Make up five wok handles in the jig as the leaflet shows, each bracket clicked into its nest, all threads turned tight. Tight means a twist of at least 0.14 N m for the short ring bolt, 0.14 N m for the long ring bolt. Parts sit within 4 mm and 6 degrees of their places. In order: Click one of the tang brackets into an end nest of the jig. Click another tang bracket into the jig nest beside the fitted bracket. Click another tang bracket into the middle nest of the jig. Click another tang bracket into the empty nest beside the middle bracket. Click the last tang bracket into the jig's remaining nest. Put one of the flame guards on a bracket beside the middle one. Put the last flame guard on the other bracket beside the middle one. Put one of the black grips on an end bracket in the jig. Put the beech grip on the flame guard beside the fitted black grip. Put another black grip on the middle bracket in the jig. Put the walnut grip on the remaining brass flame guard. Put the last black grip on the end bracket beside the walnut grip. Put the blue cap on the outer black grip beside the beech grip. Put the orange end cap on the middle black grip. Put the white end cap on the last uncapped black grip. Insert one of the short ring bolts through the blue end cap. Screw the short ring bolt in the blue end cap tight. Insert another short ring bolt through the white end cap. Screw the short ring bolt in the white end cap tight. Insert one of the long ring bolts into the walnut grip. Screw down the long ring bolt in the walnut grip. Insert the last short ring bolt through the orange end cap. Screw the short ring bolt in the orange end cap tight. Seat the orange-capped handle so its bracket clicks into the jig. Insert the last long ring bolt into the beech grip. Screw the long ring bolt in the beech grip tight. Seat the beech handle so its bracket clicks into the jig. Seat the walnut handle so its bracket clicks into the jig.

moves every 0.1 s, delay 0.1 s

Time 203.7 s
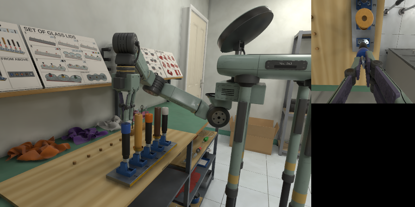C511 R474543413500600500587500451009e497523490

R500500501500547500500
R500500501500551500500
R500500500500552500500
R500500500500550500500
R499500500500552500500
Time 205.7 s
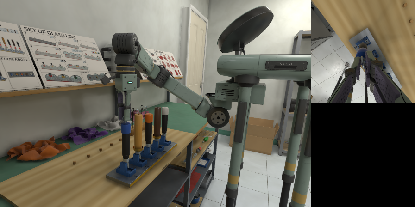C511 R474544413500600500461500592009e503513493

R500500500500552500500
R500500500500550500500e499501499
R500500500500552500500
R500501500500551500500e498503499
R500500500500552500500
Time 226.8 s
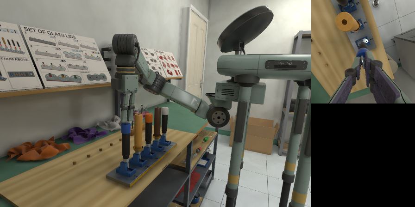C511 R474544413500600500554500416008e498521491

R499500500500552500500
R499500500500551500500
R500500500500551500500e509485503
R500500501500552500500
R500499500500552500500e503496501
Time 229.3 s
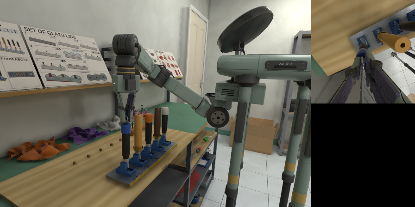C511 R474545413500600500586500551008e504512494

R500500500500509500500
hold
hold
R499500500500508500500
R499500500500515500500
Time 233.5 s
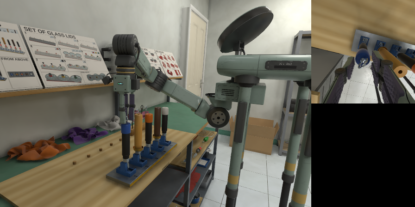C511 R473545413500600500515500599035e500518493

R501501499500450500500
R500501500500450500500
R500500500500451500500e499501499
R500500500500450500500
R500500500500450500500
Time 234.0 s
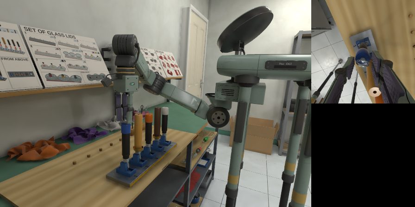C511 R474545413500600500428500569035e498522491

R500501500500450500500e501497500
R500500500500449501500
R501499500500454501500
R500500500500472500500
hold
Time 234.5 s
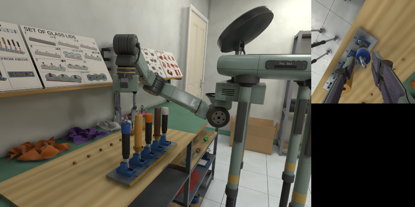C511 R474545413500600500401500486035e497523491

R500500500500499500500
hold
R500500500500500500474
hold
hold
hold
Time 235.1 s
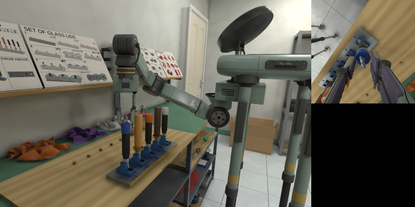C511 R474545413500600500401500485027e497523491

hold
hold
R500500500500501500500
R500500500500508500500
R500500500500514500500
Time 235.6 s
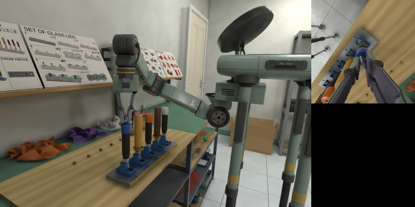C511 R474545413500600500401500485011e497523491

R499500500500511500497
R499500500500504500507
hold
R500500499
hold
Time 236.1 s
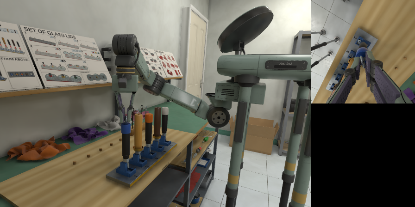C511 R474545413500600500400500498009e498523491

hold
R500500499500508500500
R500500499500515500500
R500500499500511500500
hold
R500500500500501500500
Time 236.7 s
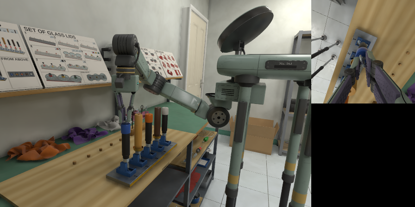C511 R474545413500600500401500512010e498522491

hold
R500500500500502500500
R500500500500508500500
R500500500500514500500
R500500500500511500500
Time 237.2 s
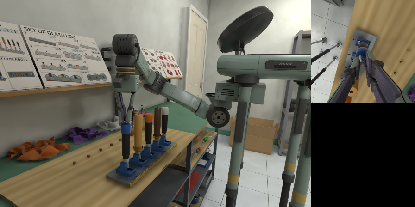C511 R474545413500600500402500520011e498521491

hold
hold
R500501500500492500510
R500501500500484500503
R500500500500479499500
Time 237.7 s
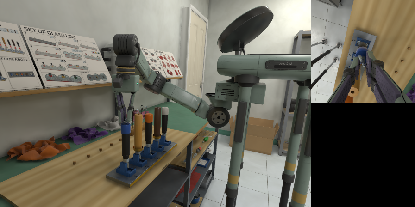C511 R474545413499600500401499517014e499521491

R500500500500477499500
R500500500500485500500
hold
hold
hold
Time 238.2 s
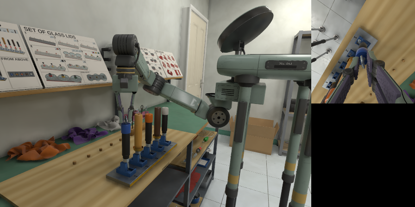C511 R474545413500600500400500492014e498523491

hold
R500502500
R500504500
R500507500
R500509500
R500510500
R499514500
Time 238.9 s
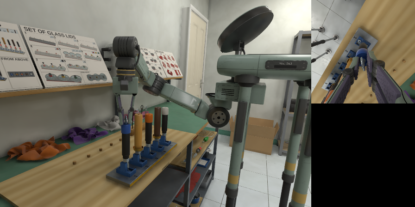C511 R474546413500600500400500492014e497523492

R499515500
hold
hold
R498510500500500499509
R498504500
R498497503
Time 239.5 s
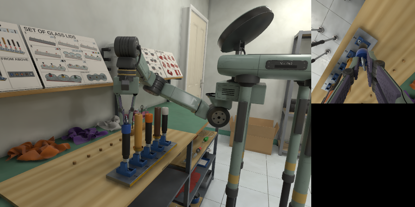C511 R474546413499600500400499492015e497523492

R498490509
R497486524500501500500
R494488538500505500500
R484493544499519499500
R475497544498533499500
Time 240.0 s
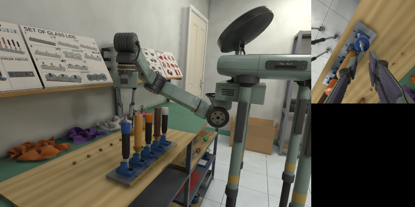C511 R472542423499600500400499495023e499522499

R475498544499539500500
R481497546500541500500
R488497550500542500500
R494497552501541500500
R500496554502541498500
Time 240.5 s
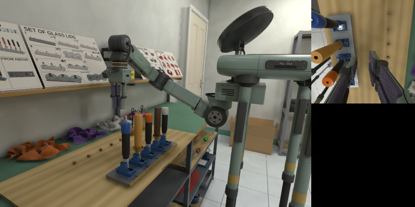C511 R462540449499600498422500562023e505519519

R504496555502542497500
R507497556502542497500
R508497557501542497500
R508496557501541497500
R508496556500542497500
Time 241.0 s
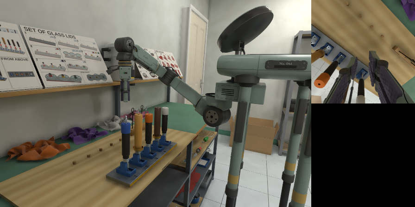C511 R464538479502600500489501599023e520515538

R508496555500542497500
R507496557499542497500
R507496555499540497500e530498520
R508497556499541497500
R508499554498540498500
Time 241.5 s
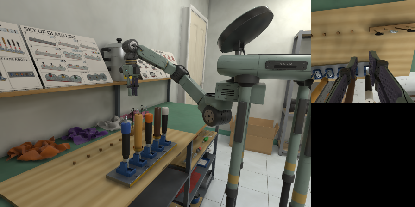C511 R469536510506600495564501577023e538512552

R509500555497541498500
R512506552495539497500
R514512550493538498500
R517520547491537499500
R520525543489535500500
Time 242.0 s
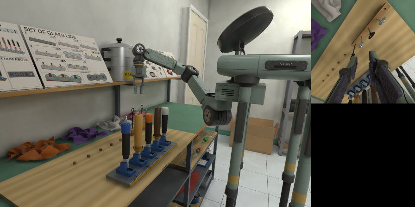C511 R475538539502598482599500511023e557512561

R521530538487531502500
R521531532487527503500
R516524523491519503500
R511517515494513503500
R506510508496507502500
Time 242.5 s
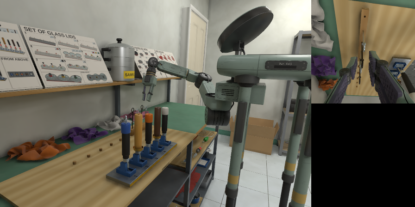C511 R486554559483592465590500456023e584525571

R503505505498503500500
R501502502500501500500
R500501501500501500500
hold
R500500500
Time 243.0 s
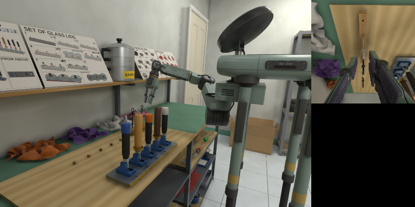C511 R488556561479591463587500451023e586526572

hold
hold
R498511495500499500500
R496522491500498500500e499512505
R495525490e499513505
R496519492e499509503
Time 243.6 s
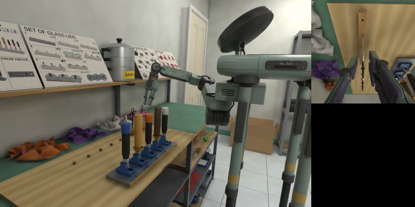C511 R487561558480591463588500453023e586529573

R498511495
hold
hold
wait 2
R500500500500500500476
hold
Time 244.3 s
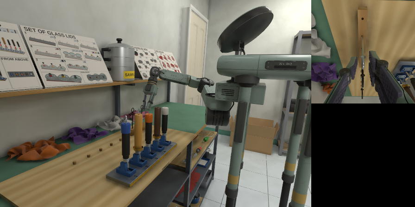C511 R486566556480591463588500453023e586531573

hold
hold
hold
hold
hold
